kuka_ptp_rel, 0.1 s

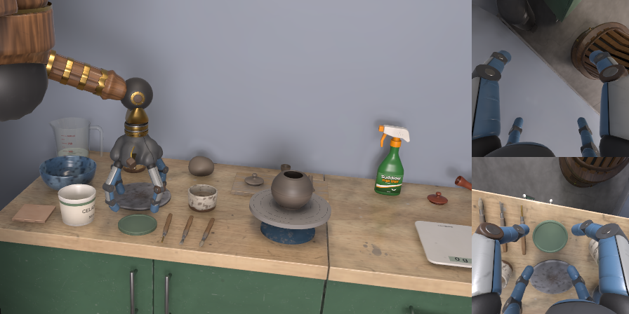R joints -46 91 112 112 98 70 58, 610 -287 86, 0 0 -100, 58 82 0, 119, tips 0 -69 179, 69 0 179, 0 69 179, -69 0 179. L joints -41 71 98 139 -72 -99 -8, 412 409 152, 0 0 -100, 0 -100 0, 195, tips 0 110 179, 110 0 179, 0 -110 179, -110 0 179. Torso joints 424. Camera -673 -672 753, 92 9 -38, 12 -99 6

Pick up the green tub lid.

R: PTP_REL {A1 1.14, A2 0.91, A3 2.37, A4 -0.57, A5 -0.19, A6 -2.63, A7 -0.51}
R: GRIP(119.1)
L: PTP_REL {A1 0.06, A2 0.10, A3 -0.24, A4 0.08, A5 -0.25, A6 -0.11, A7 -0.09}
SET_torso({t1 -1.8})
